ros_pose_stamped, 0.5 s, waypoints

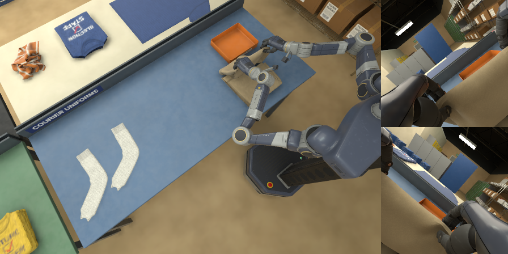R 631 -108 982, 41 9 -91, 90 14 42, 2, tips 20 45 121, 21 64 126, 3 60 125, -13 55 122, -27 56 109. L 625 85 982, 41 -8 -91, -90 9 -42, 3, tips 16 -43 122, 20 -62 126, 4 -61 126, -13 -55 122, -28 -55 109. Base. Camera 206 752 2016, 27 -19 -94, -60 -80 -1
right_pose: {position: {x: 0.6306, y: -0.1076, z: 0.9825}, orientation: {x: 0.631, y: 0.745, z: 0.172, w: 0.131}}
right_gripper: {position: 0.0022}
right_thumb: {thumb_x: 0.0199, thumb_y: 0.0446, thumb_z: 0.1207}
right_index: {index_x: 0.0210, index_y: 0.0637, index_z: 0.1264}
right_middle: {middle_x: 0.0033, middle_y: 0.0599, middle_z: 0.1255}
right_ring: {ring_x: -0.0128, ring_y: 0.0549, ring_z: 0.1218}
right_little: {little_x: -0.0274, little_y: 0.0565, little_z: 0.1095}
left_pose: {position: {x: 0.6255, y: 0.0850, z: 0.9818}, orientation: {x: -0.651, y: 0.728, z: -0.171, w: 0.132}}
left_gripper: {position: 0.0033}
left_thumb: {thumb_x: 0.0160, thumb_y: -0.0429, thumb_z: 0.1221}
left_index: {index_x: 0.0195, index_y: -0.0618, index_z: 0.1259}
left_middle: {middle_x: 0.0039, middle_y: -0.0607, middle_z: 0.1258}
left_ring: {ring_x: -0.0127, ring_y: -0.0550, ring_z: 0.1221}
left_little: {little_x: -0.0280, little_y: -0.0550, little_z: 0.1093}
base: {forward: 0.0000, left: 0.0000, turn_left: 0.000}

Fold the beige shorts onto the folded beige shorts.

right_pose: {position: {x: 0.5879, y: -0.1093, z: 0.9540}, orientation: {x: 0.630, y: 0.745, z: 0.173, w: 0.131}}
right_gripper: {position: 0.0000}
right_thumb: {thumb_x: 0.0197, thumb_y: 0.0670, thumb_z: 0.1087}
right_index: {index_x: 0.0199, index_y: 0.0408, index_z: 0.1173}
right_middle: {middle_x: 0.0049, middle_y: 0.0510, middle_z: 0.1218}
right_ring: {ring_x: -0.0126, ring_y: 0.0543, ring_z: 0.1221}
right_little: {little_x: -0.0280, little_y: 0.0571, little_z: 0.1095}
left_pose: {position: {x: 0.5837, y: 0.0838, z: 0.9545}, orientation: {x: -0.644, y: 0.721, z: -0.201, w: 0.160}}
left_gripper: {position: 0.0000}
left_thumb: {thumb_x: 0.0196, thumb_y: -0.0702, thumb_z: 0.1075}
left_index: {index_x: 0.0204, index_y: -0.0405, index_z: 0.1177}
left_middle: {middle_x: 0.0049, middle_y: -0.0497, middle_z: 0.1209}
left_ring: {ring_x: -0.0121, ring_y: -0.0538, ring_z: 0.1220}
left_little: {little_x: -0.0279, little_y: -0.0559, little_z: 0.1093}
base: {forward: 0.0000, left: -0.0003, turn_left: 0.000}
